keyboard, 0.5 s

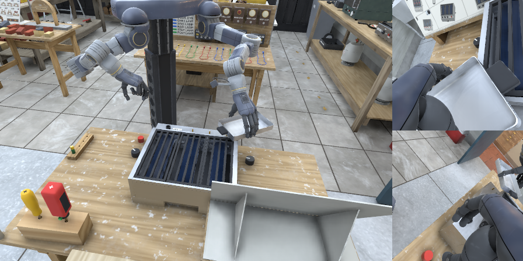R -242 540 933, 0 100 1, 98 0 18, 50, tips 15 15 124, 24 80 125, 6 79 125, -10 40 66, -21 39 59. L 198 589 806, 0 100 0, -43 0 90, 96, tips 16 20 119, 21 -114 120, 4 -112 123, -13 -111 120, -28 -104 102. Base. Camera 761, 2 61 79, 100 -4 0

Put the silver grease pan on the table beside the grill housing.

R> a79 f35 s46 e5 x21 thumb 0 2 0 index 0 -4 0 middle 0 -4 0 ring -1 1 1 little 0 -1 0 L> a23 r1 w37 e20
